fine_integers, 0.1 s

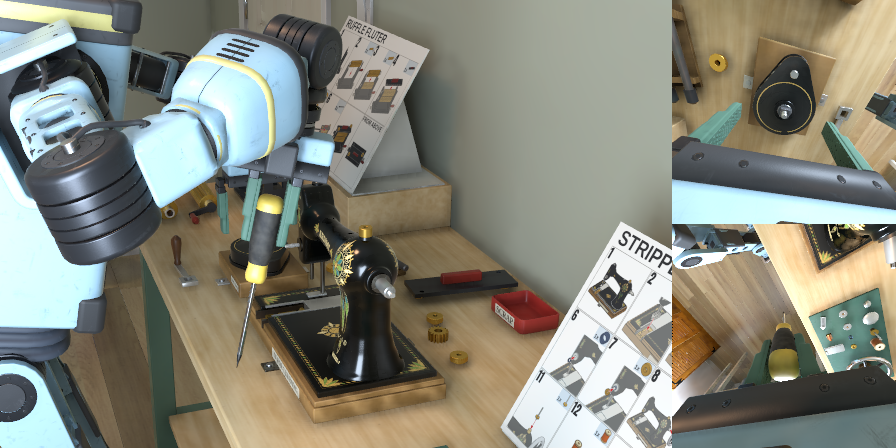R 216 -419 286, -23 -1 -97, 94 -26 -22, 29. L 342 107 98, 0 1 -100, -100 -2 0, 110. Base. Camera -50 -1450 696, 30 89 -35, 95 -32 0
21571,-41867,28649,-23778,-18216,2761,2904,34178,10728,9832,-22429,21905,38,10966,0,0,0

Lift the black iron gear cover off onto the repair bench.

21579,-41848,28691,-23780,-18213,2765,0,34115,10856,7032,-22427,21908,9,10967,3,-11,0
